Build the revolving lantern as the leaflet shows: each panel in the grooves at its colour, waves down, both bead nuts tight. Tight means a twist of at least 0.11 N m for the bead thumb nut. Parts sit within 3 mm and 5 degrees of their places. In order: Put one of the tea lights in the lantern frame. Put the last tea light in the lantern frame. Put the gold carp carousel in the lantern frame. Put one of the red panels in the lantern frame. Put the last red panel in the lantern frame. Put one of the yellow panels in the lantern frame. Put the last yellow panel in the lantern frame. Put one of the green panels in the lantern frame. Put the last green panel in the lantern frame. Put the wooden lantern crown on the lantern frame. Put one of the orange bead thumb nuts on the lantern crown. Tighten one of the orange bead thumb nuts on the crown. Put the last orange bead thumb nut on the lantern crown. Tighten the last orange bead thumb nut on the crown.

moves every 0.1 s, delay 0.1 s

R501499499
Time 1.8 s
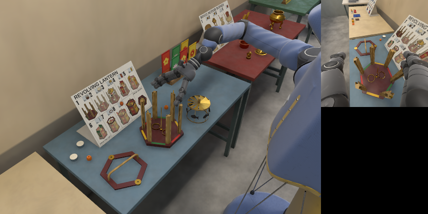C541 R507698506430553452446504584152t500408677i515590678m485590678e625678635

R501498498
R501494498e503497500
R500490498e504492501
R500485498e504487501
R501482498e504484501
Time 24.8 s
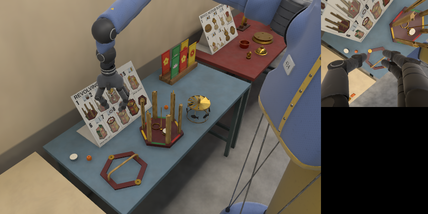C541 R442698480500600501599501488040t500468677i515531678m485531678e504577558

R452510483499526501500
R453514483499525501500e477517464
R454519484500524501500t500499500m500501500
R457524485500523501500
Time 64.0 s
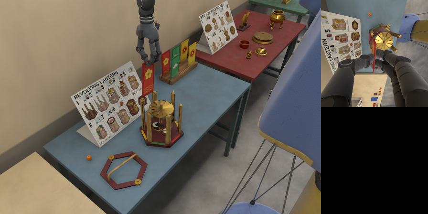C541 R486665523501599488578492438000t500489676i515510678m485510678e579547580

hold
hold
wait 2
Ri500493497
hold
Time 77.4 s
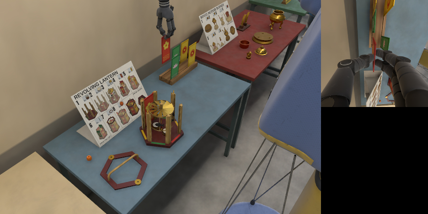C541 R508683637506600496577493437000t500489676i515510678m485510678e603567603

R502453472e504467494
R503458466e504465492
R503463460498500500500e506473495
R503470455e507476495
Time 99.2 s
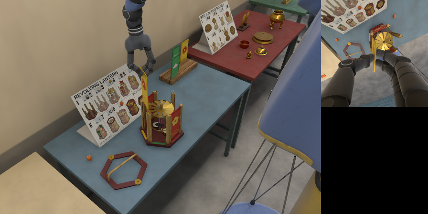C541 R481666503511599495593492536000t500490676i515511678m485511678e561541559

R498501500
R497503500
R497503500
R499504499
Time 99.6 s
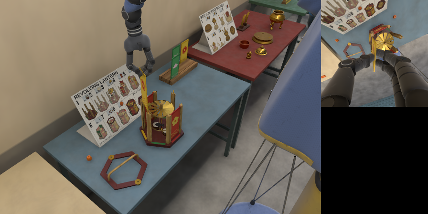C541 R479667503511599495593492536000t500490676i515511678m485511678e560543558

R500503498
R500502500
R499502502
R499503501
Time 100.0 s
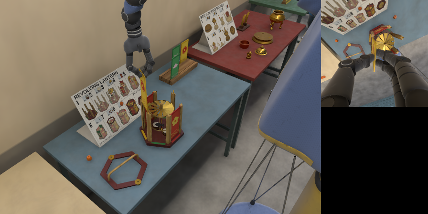C541 R479669504511599495593492537000t500490676i515511678m485511678e560544559

R500504498
R501504496
R501504495501500500500
R501503495502500501500
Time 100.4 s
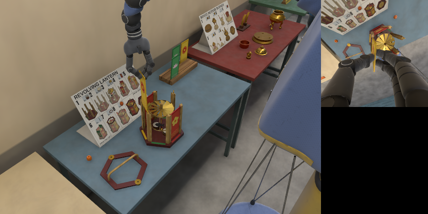C541 R479671504511599495593491536000t500490676i515511678m485511678e559545558

R502503495502500501500
R502503496
R501502497501500500500
hold
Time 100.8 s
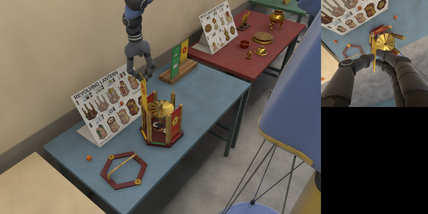C541 R480673502510599497593492536000t500490676i515511678m485511678e559545558

hold
hold
R502506497502500501500t500509496
R503513495503500501500
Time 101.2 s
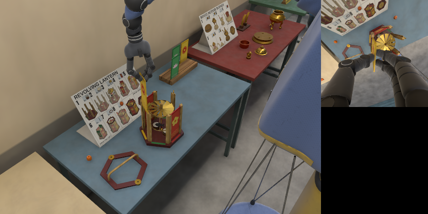C541 R480674502509600499593492536000t500490676i515511678m485511678e558546557

R503519493503501501500
R502522493504501502500
R502529495
R501536497e490523497
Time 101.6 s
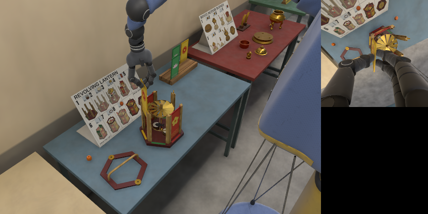C541 R481685500508600503593492535000t500490676i515511678m485511678e555552556

R500540499
R501541499
R500541499
R501539499
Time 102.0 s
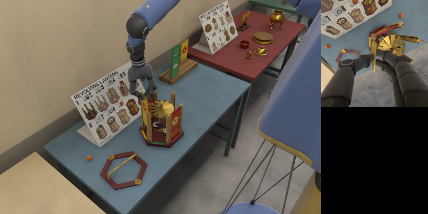C541 R481703501508600503593491535000t500490676i515511678m485511678e550564555

R501531499
R500523499
R501516499
R501511499
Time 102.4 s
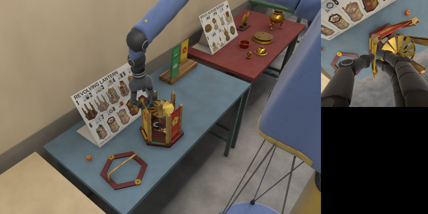C541 R481715500508600503593492535000t500490676i515511678m485511677e548572555

R501505499
hold
hold
R500500499
Rt500507497i500494498m500495498
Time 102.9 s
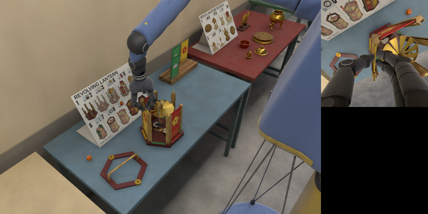C541 R481716501508600503593492535000t500490676i515511678m485511677e548573555

Rt500502499i500498499m500498499
Rt500499500i500501500m500501500
Rt500498500i500502500m500502500
Rt500497500i500503500m500503500
Rt500496500i500504500m500504500
Rt500494500i500504500m500504500
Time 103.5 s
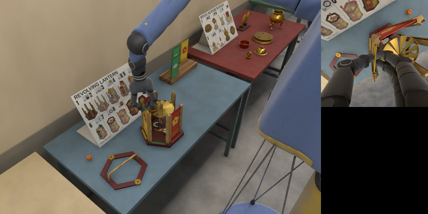C541 R481717501508600503593492535005t500487676i515514678m485514677e548573555

Rm500502500
Ri500501500
hold
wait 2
R500489499
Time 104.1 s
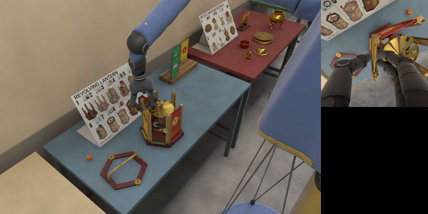C541 R481716501508600503593492535012t500482676i515516678m485516678e548573555

R501479500
R504469507500501500500e508479506
R507466516500503500500e513475511
R511477532500506500500e520485523
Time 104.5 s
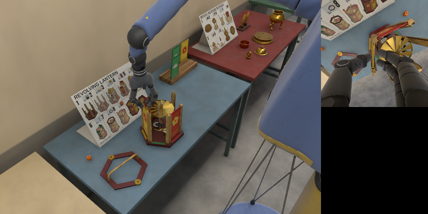C541 R481706503507600503594492534012t500482676i515516678m485516678e552564558

R516492545500508500500
R518499551500508500500
R519500551500508500500
R518500550500509500500
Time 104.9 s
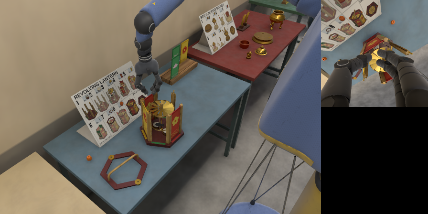C541 R488703523507600502597493523012t500482676i515516678m485516678e565563573

R518499549500509499500e527501527
R518499548500509499500e526501524
R518499549501509500500e528501524
R518499550501508500500e529502524
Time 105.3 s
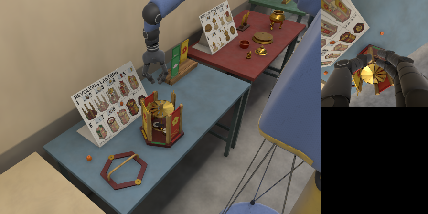C541 R496703546507600500599493509012t500482676i515516678m485516678e579562586

R518498551500508500500e528503522
R518499551500509500500e527503520
R517499550501509500500
R517498549501509500500
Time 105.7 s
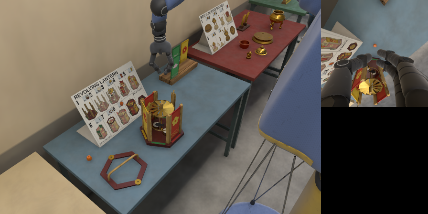C541 R504703569507600499600493496012t500482676i515516678m485516678e592563595

R518499549501509500500e530518522
R518499550501508500500e529521521
R519500551500508500500e524512515
R518499549500509500500
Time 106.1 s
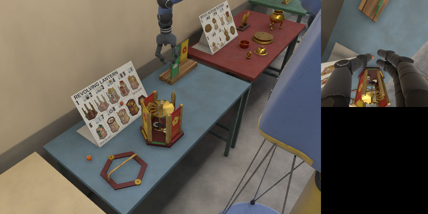C541 R512703592507600498598493483012t500482676i515516678m485516678e605568604

R517498549501509500500
R517498549501508500500
R518498550501508500500i500501500m500501500
R519499550501509500500
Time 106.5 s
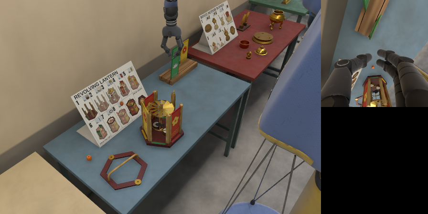C541 R520703615506600497595493470012t500482676i515516678m485516678e614570608

R519499550501509500500e507506504
R518499550501509500500
R517497549501509500500
R518498549501508499500e503519504
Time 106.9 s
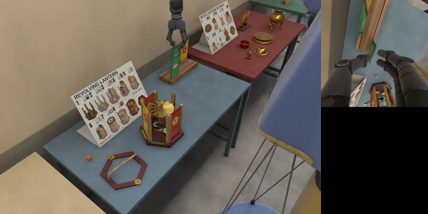C541 R528704638506600496590493457013t500482676i515517678m485517678e619572610

R517498550501508500500e499522503
R519500550501509500500e495520501
R518499549501509500500
R517499546501508499500
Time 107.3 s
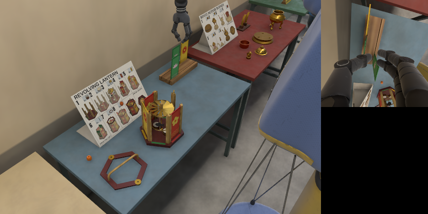C541 R536704661506600495583492445013t500482676i515517678m485517678e620579611

R515500542501507499500
R511506530501505500500
R507510517501503500500
R504510506
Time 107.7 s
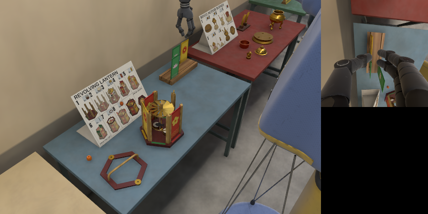C541 R542706678506600494578492438013t500482676i515517678m485517678e614585610

R502507500
R501504498
R500502498501501500500
R500500498
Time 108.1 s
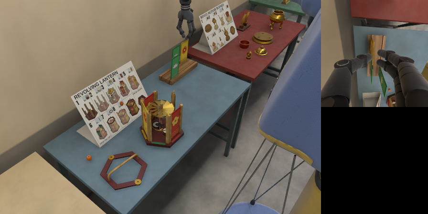C541 R542709679506600494577492437013t500482676i515517678m485517678e613587610

hold
hold
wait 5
R501498497
hold
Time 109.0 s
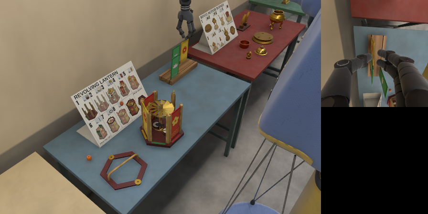C541 R542710679506600495577492436013t500482676i515517678m485517678e613587610

hold
R501505497500499500500
R500512497
R500514497
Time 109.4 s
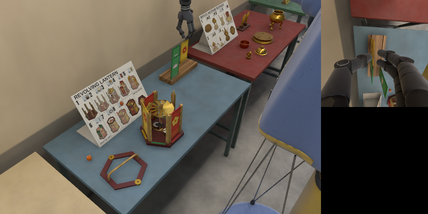C541 R542712679506600495577492437013t500482676i515517678m485517678e613589609

R500512497
R501511497
R501509498
R501504498
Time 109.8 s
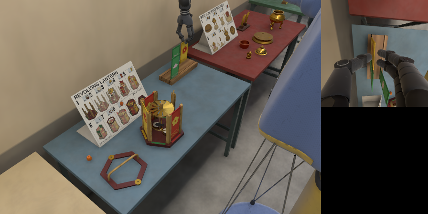C541 R542718679506600495577492437013t500482676i515517678m485517678e611593609

hold
hold
Rt500504500i500496500m500497500
Rt500505500i500495500m500496500
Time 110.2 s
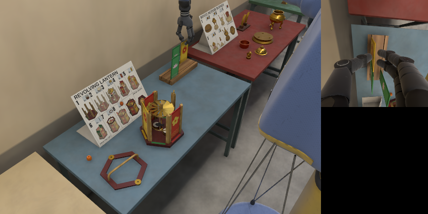C541 R542719679506600495577492437013t500482676i515517678m485517678e612593609

hold
Rt500505500i500495500m500496500
Rt500505500i500495500m500496500
Rt500505500i500495500m500496500
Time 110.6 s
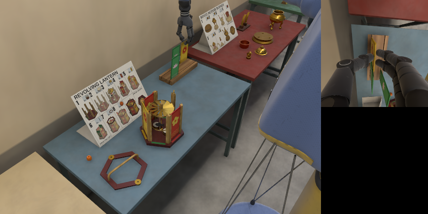C541 R542719679506600495577492437002t500488677i515512678m485513678e612593609

Rt500499500i500500499m500496500
Rt500503498i500497498m500499499
Rt500507496i500495497m500497498
Rt500511495i500492497m500495497
R501496498
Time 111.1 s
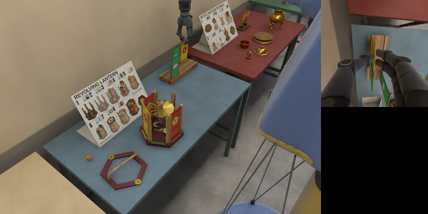C541 R542719679506600495577492437000t500489676i515511678m485511677e612593609

R501488498m500494498
R501478498
R500466498
R501456497
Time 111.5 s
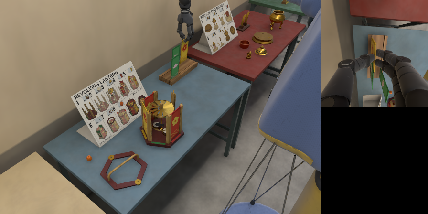C541 R542711679506600495577492437000t500490676i515510678m485511677e614588610

R501448497
R501445497
R501444498
R500445498e485474491
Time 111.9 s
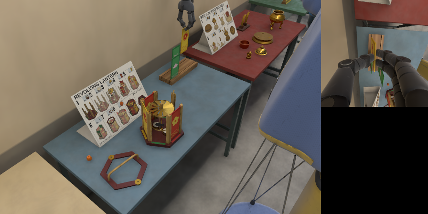C541 R542687679505600495577493437000t500490676i515510678m485511677e618574610

R500445497499499499500e485476490
R500445493e488478491
R499450482499497499500
R497458469499494499500
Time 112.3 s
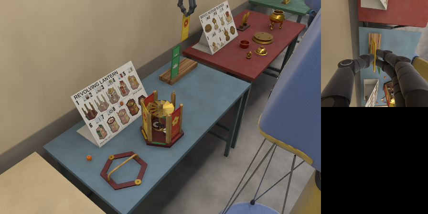C541 R541664676506600495579492439000t500490676i515510678m485511677e619559607

R496473456499492499500e512472495
R495487447499491500500e513475497
R494494444499490500500
R493497444498490500500
